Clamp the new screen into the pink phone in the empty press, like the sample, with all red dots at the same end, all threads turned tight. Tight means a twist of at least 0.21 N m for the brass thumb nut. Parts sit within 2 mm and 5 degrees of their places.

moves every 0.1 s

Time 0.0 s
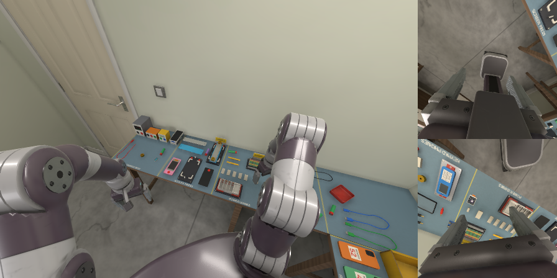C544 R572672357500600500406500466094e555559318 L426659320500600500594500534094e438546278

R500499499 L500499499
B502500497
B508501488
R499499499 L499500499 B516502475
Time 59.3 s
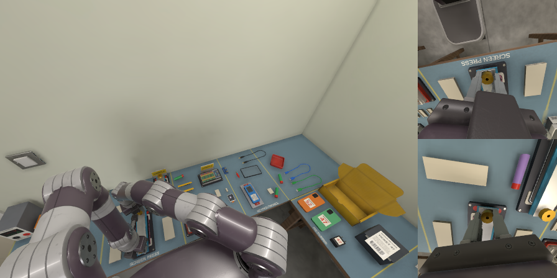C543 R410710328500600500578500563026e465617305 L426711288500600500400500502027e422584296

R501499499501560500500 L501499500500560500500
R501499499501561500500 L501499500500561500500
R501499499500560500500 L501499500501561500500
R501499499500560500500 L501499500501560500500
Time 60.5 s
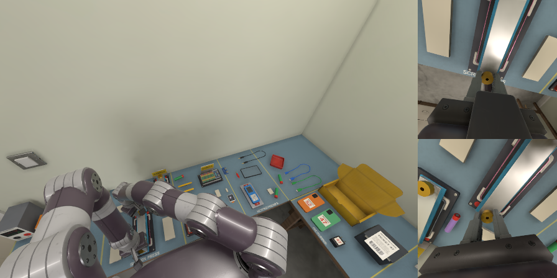C543 R410711328500600500450500413026e465617306 L426712288500600500594500534027e423585296

R502499499500560500500 L501499501501560500500
R502499499500560500500 L501499501501560500500
R502499499500560500500 L501499501501560500500
R501499499501560500500 L501498501501560500500
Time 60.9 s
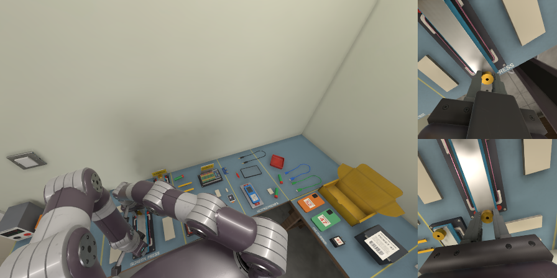C543 R410711328500600500401500483026e465617306 L426712288500600500586500449027e423585295

R501498499501560500500 L501498501501560500500
R501498499500560500500 L501498501501560500500
R501498499500560500500 L502498501501560500500
R501498499500560500500 L502498501501560500500
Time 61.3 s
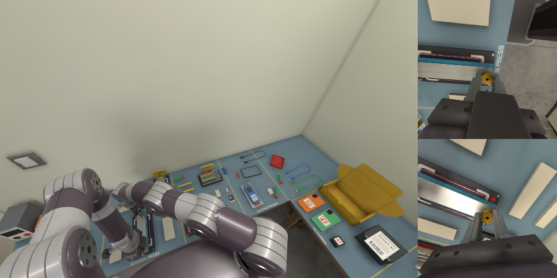C543 R410711328500600500425500566026e465618305 L426712288500600500515500401027e423585295

R501498499500560501500 L502498501501560500500
R501498499501560501500 L502498500501560500500
R501498499501556500500 L502498500500556500500
R501498499501536500500 L502498500500536500500
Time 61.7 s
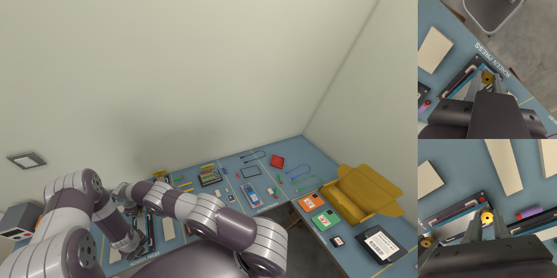C544 R410711328500600500501500600026e465618305 L426712288500600500435500424027e423585295

hold
R501498499500502501500
hold
hold
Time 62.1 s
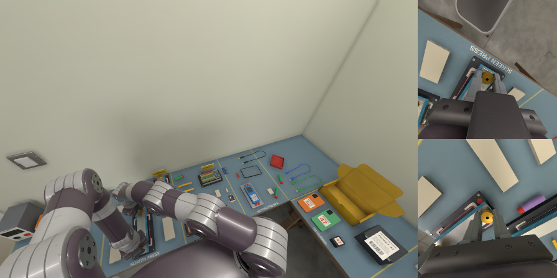C543 R410711328500600500513500599026e465617305 L426712288500600500426500432027e423585295

R501498499500500500500 L501499499500500500500
hold
hold
hold
R501498499500475500510 L501499500500475500510
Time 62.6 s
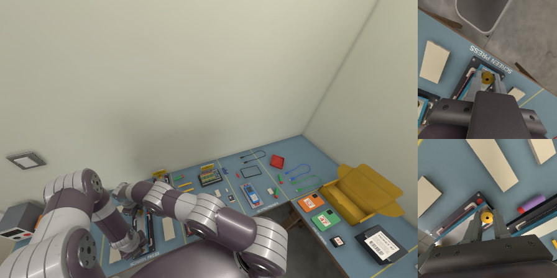C544 R410711328500600500513500599026e465618305 L426712288500600500426500433027e423585295

R501498499500451500508 L502498500500451500508
R501498499500441500500 L502498500500441500500
R502500500500440500500 L501499499500440500500
R502500500499440500500 L501500500500440500500
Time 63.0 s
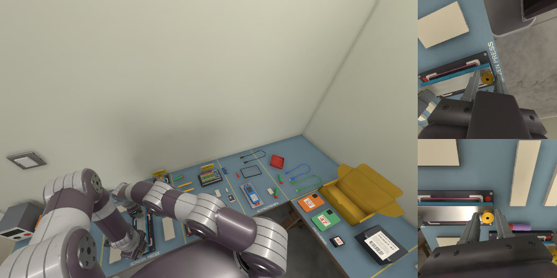C543 R410711328500600501439499579034e465618305 L426712288500600500496500400035e423585295

R502499499499440500500 L501499500500440500500
R502499499500440500500 L501499500500440500500
R502499499500440500500 L501499499500440500500
R502499499500440499500 L501499499500440500500
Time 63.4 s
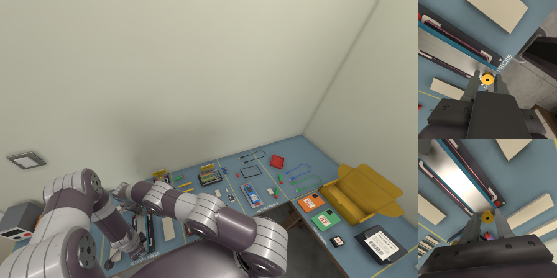C543 R410711328500600500400500503034e465617305 L426712288500600501575500434035e423585295

R501499500500440500500 L501499499500440500500
R501499500499440500500 L501500500500440500500
R502499500499440500500 L501500500500440500500
R502499499500440500500 L502499499500440500500
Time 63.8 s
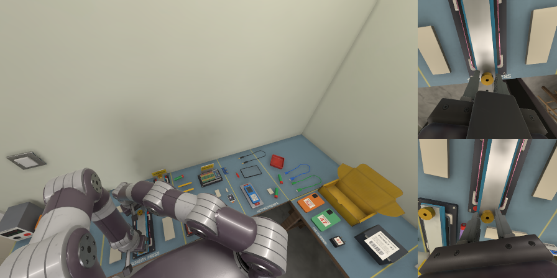C543 R410711328500600500427500432034e465618305 L426712288500600501600500505035e423585295

R501499499500440500500 L502499499500440500500
R501499499500440500500 L501499499500440500500
R501499499500440500500 L501499499500440500500
R501499500500440500500 L501499499500440499500
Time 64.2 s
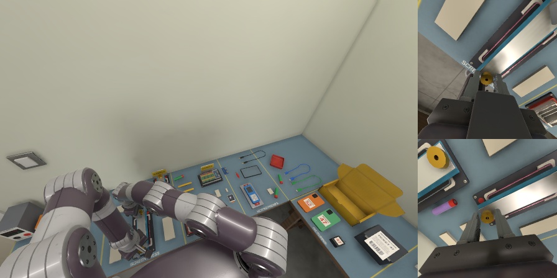C543 R410711328500600500518500402034e465618305 L426712288500600501550500587035e423585295

R501499499500440500500 L501499499500440499500
R501499499500440500500 L501500499500440500500
R501499499500440500500 L501500500500440500500
R502499500500440500500 L501499500500440500500
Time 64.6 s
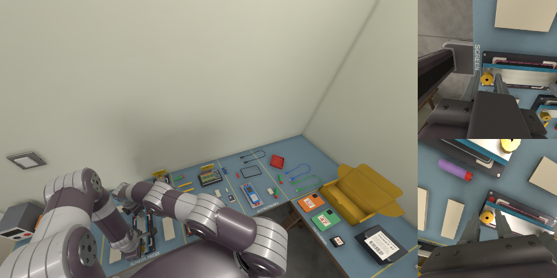C543 R410711328500600500587500451034e465618305 L426713288500600501464499593035e422585296

R502499500500440500500 L501499500500440500500
R501499500500440500500 L502499499500440500500
R501499499500440500500 L501499499500440500500
R501499499499440500500 L501499500500440500500
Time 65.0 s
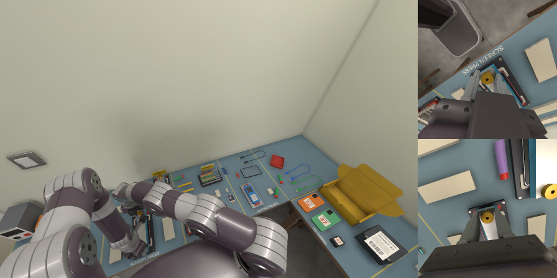C543 R410711328500600500596500527034e465618305 L426712288500600501409500542035e422585296

R501499499499444500500 L501499500500444500500
R501499500500465500500 L501499499500465500500
R501498500500491501486 L501499499500491500486
R501499499500523501500 L502499500500523501500
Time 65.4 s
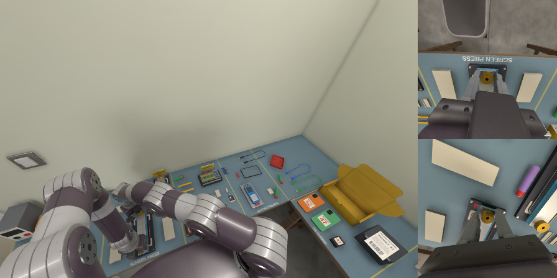C543 R410711328500600500562500578027e465618305 L426712288501600501402501480033e422585296

R501499499500547500500 L502499500500547501500
R501499499501558500500 L501499500500558500500
R501499499501561500500 L501499500500561500500
R501499499501560500500 L501499500500561500500
